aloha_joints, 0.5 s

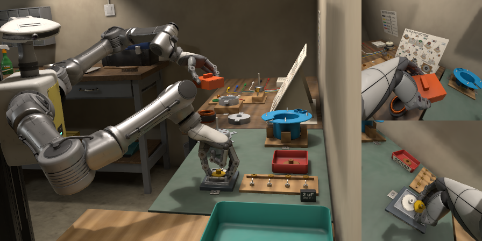R joints 37 77 -17 105 -122 85 -131, 604 -430 36, 0 0 -100, 93 -37 0, 33, tips 15 26 134, 26 75 136, 7 76 135, -11 46 61. L joints 98 72 -79 103 -108 52 -74, 689 146 194, 30 -60 -74, -89 -45 0, 67, tips 12 -9 134, 25 -92 135, 7 -93 136, -11 -93 131. Torso joints 533. Camera 399 -1540 496, 10 96 -26, 99 -12 -8
[1.706, 1.263, -1.371, 1.803, -1.890, 0.909, -1.295, 0.65, 0.012, -0.009, 0.134, 0.025, -0.092, 0.135, 0.007, -0.093, 0.136, -0.011, -0.093, 0.131, 0.644, 1.336, -0.299, 1.825, -2.130, 1.488, -2.292, 0.32, 0.015, 0.026, 0.134, 0.026, 0.075, 0.136, 0.007, 0.076, 0.135, -0.011, 0.046, 0.061, 0.533]

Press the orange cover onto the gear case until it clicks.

[1.706, 1.264, -1.371, 1.803, -1.890, 0.909, -1.295, 0.51, 0.016, -0.061, 0.119, 0.023, -0.061, 0.129, 0.006, -0.077, 0.133, -0.010, -0.086, 0.131, 0.645, 1.336, -0.299, 1.826, -2.130, 1.488, -2.291, 0.45, 0.014, 0.018, 0.134, 0.026, 0.081, 0.136, 0.007, 0.081, 0.136, -0.011, 0.045, 0.067, 0.533]
